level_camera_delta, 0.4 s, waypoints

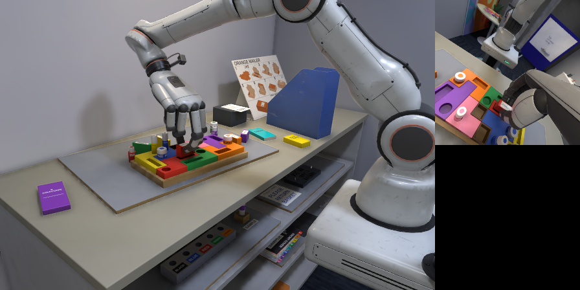R -75 323 836, 1 100 -1, 72 -1 -69, 16, tips 21 47 176, 33 85 178, 9 84 178, -15 61 80, -31 60 72. Base. Camera 1158, 1 36 93, 100 -3 0

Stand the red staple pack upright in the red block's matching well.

R499506501499501500485t501513497i499494498m500493497r500500500l501500500 B500500500
